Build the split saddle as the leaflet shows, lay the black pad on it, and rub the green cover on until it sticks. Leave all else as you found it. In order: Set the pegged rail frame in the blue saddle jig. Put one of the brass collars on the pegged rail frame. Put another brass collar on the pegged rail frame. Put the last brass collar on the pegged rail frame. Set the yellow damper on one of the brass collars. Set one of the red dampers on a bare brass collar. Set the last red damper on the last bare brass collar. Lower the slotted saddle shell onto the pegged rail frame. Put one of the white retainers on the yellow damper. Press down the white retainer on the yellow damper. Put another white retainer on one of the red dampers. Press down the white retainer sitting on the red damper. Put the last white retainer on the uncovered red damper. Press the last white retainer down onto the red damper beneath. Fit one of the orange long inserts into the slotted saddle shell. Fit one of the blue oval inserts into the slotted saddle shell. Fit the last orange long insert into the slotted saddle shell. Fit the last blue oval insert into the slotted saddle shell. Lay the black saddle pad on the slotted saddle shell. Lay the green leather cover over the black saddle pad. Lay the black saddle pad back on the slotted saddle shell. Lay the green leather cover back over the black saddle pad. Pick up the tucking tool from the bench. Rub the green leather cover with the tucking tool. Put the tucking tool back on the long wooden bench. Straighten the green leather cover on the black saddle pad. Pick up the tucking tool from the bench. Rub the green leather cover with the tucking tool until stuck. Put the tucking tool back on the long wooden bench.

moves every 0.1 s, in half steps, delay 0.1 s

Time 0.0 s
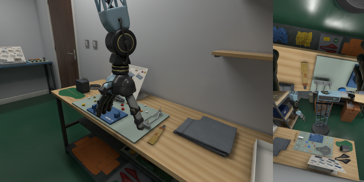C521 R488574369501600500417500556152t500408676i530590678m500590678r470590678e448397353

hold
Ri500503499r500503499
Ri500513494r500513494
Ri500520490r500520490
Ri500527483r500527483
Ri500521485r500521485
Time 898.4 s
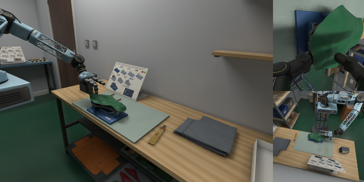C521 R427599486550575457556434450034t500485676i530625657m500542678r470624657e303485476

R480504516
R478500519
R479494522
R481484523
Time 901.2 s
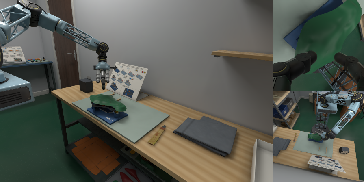C521 R447585488507589454514453413034t500485676i530625657m500542678r470624657e342475486

R532504487500524500500e545516512
R532504487500524500500
R530504486500524500500
R529506485499522502500
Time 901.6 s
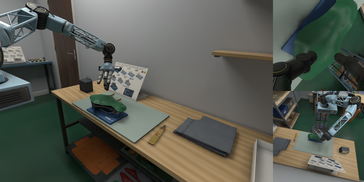C521 R453586485499588453498453412034t500485676i530625657m500542678r470624657e352478488

R529508485497522501500
R527508487497522501500
R526506486497522501500
R524506484497522501500
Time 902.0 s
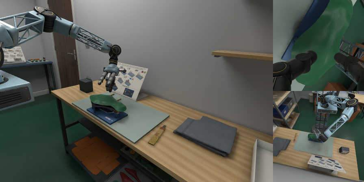C521 R459587482491587452483451414034t500485676i530625657m500542678r470624657e361482489

R522506483496522502500
R522508483494524501500
R527512479494528501500
R530516474493534503500e564534503
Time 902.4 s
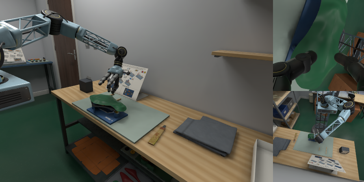C521 R464589478481585452468448421034t500485676i530625657m500542678r470624657e372486490

R529520476492530505500
R522524481495524504500
R511528486496518502500
R508530491496512502500
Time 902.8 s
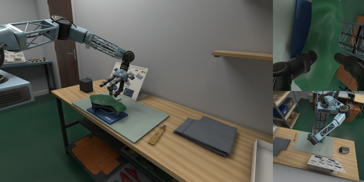C521 R468594474470583452455444431034t500485676i530625657m500542678r470624657e383493490

R504532493498508503500
R503530495
R499518494500502500500
R496508495
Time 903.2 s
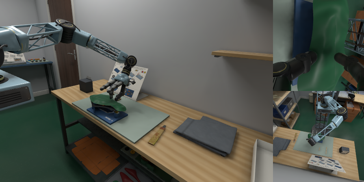C521 R469600473467581453453442433034t500485676i530625657m500542678r470624657e387497490

R494502494
R494500491
R494500491
R494500494
